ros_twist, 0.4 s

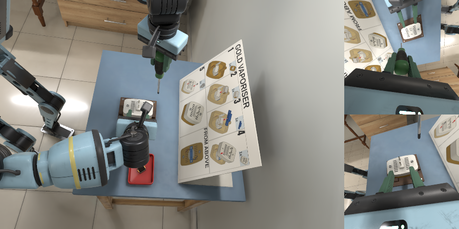R 564 61 89, -29 73 -62, 93 36 0, 42. L 582 139 275, 6 6 -100, -98 18 -5, 29. Camera 689 -266 758, -3 49 -87, 91 38 18

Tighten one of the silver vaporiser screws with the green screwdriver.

right_twist: {linear: {x: 0.013, y: -0.031, z: 0.011}, angular: {x: 0.10, y: 0.04, z: 0.00}}
right_gripper: {position: 0.042}
left_twist: {linear: {x: -0.005, y: -0.048, z: -0.071}, angular: {x: -0.12, y: 0.12, z: -0.01}}
left_gripper: {position: 0.000}
